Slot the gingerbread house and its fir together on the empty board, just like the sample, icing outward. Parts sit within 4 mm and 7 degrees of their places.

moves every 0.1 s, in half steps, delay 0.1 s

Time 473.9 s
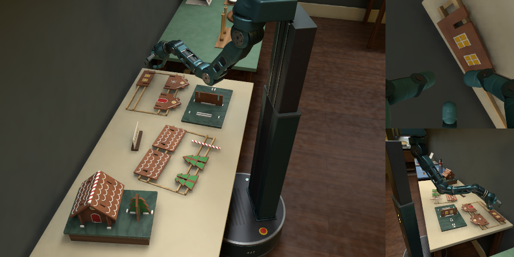C542 R440788700438577515517532407040t500472652i524514653m475514652e523755626

R499540498e500542500
R499540498e500542500
R500540500e500542500
R500538500e500542500
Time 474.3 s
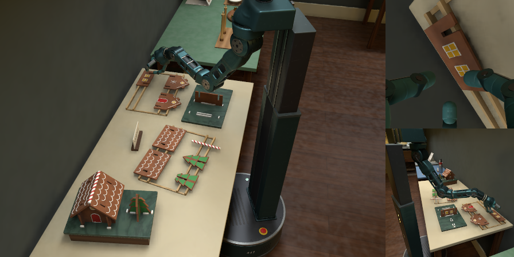C542 R440796700438577515517532407040t500472652i524514653m475514652e523764626

R500528500e500540503
R500514500e498526501
hold
hold
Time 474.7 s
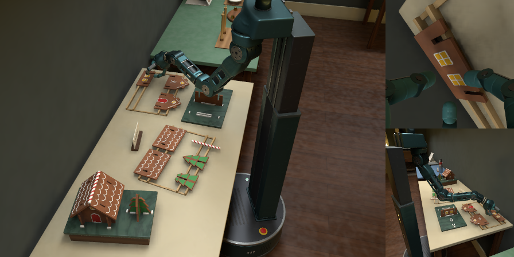C542 R440801700438577515517532407040t500472652i524514653m475514652e523772626

hold
hold
R497512500
R496522501
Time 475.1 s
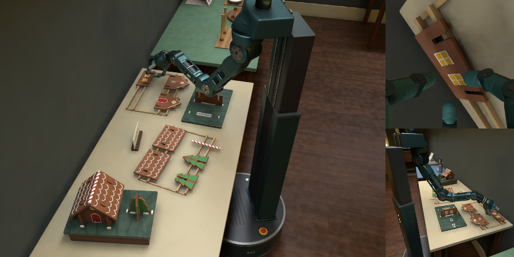C542 R440801700438577515517532407040t500472652i524514653m475514652e522772626

R491530502501498502500
R490534503
R491532502
R493524501
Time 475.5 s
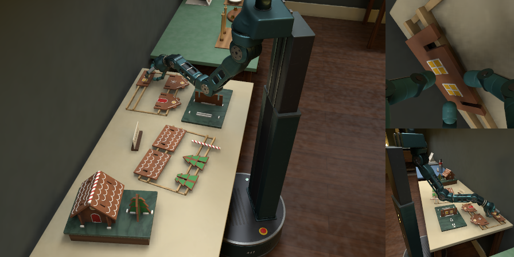C542 R438808700437577514518532407040t500472652i524514653m475514652e522771627

R493518501
R494512502
R492506503
R491504502
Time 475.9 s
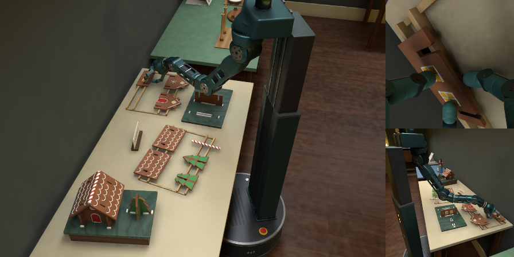C542 R437811701437576515518532407039t500472652i523513652m475514652e521770627

R491504502i502501500
R491504502
R496500501
R497498500t500503500i499500501m502499500
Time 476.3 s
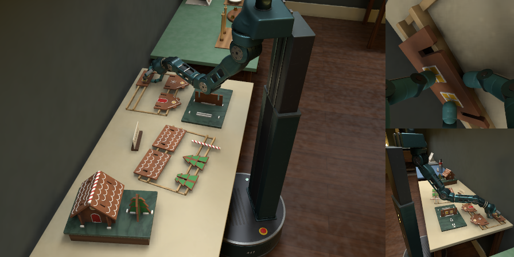C542 R435811701437577515518532407039t500472652i523513652m475514652e519769628

R500498500t500508500i494496501m507496500
R500496500t500512500i491495500m510494500
Rt500512500i489494500m511494500
Rt500500499i496498498m502499499
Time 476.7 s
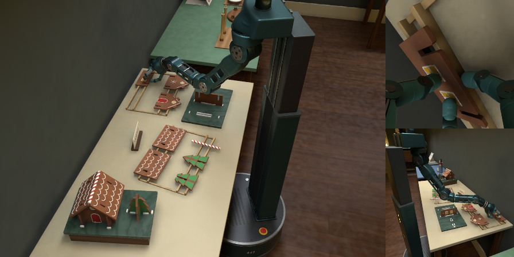C542 R435811701437576514518532407026t500482652i521512654m481511653e519769628

Rt500499498i493496495m504497496
Rt500501498i490494494m507496495
R498502501500500500500m507496496
Rt500503499i490494496m507496497
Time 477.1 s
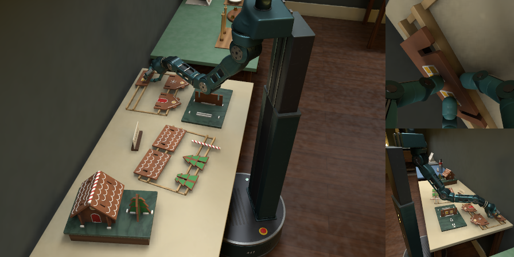C542 R435811701437576514518532407022t500484651i519511653m483510651e519769628

hold
hold
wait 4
R500500500t500504498i487492493m507496497
Ri486492493m508496497
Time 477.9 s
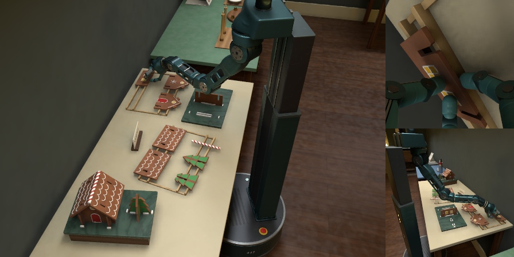C542 R435811701437576514518532407019t500485650i519511653m486508650e519769628

R500498500
R500496500
R500496500
R500496500500500500500
